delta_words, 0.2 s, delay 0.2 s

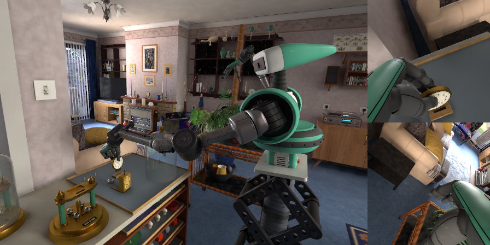R 325 10 1416, 1 100 1, -85 1 52, 96, tips 15 -12 123, 21 106 124, 4 106 125, -13 107 122, -28 104 102. L -323 419 960, 19 93 32, 86 0 -50, 3, tips 15 -39 125, 23 -58 126, 6 -57 126, -10 -40 58, -21 -40 53. Base. Camera 1332, 1 22 97, 100 -4 0

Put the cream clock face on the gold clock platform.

R right 0t500500500 L right 9 up 27 near 13 close 3t501481493i499509497m500509496r499499498l500500499
